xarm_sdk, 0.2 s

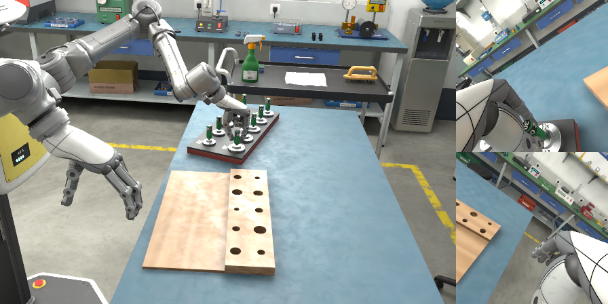R 495 -355 261, 0 0 -100, 100 0 0, 104, tips 9 -10 133, 25 112 135, 7 113 135, -11 113 131. L 650 346 79, 4 2 -100, -96 -28 -4, 7, tips 16 -34 134, 17 -65 136, 7 -49 67, -11 -47 60. Base. Camera 795 -953 694, -12 88 -46, 99 15 3
right.set_servo_cartesian([494.8, -354.6, 261.3, -179.8, -0.1, 90.0])
right.set_gripper_position(850)
right.move_thumb(8.8, -10.0, 133.1)
right.move_index(24.9, 112.3, 134.9)
right.move_middle(6.5, 112.7, 135.3)
right.move_ring(-11.4, 113.1, 131.3)
left.set_servo_cartesian([649.7, 346.4, 78.9, -177.4, 0.2, -73.5])
left.set_gripper_position(58)
left.move_thumb(15.8, -33.8, 134.0)
left.move_index(16.9, -65.3, 136.2)
left.move_middle(7.4, -48.9, 67.3)
left.move_ring(-10.9, -47.1, 60.3)
base.move(0.0, 0.0, 0.0)

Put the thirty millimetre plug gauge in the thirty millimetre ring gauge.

right.set_servo_cartesian([494.8, -354.5, 261.5, -179.8, -0.1, 90.0])
left.set_servo_cartesian([650.1, 346.7, 86.0, -177.4, 0.2, -73.5])
left.set_gripper_position(63)
left.move_thumb(15.8, -32.9, 134.0)
left.move_index(16.9, -64.8, 135.5)
left.move_middle(7.4, -48.4, 67.7)
left.move_ring(-10.9, -47.2, 60.3)
base.move(0.0, 0.1, 0.0)
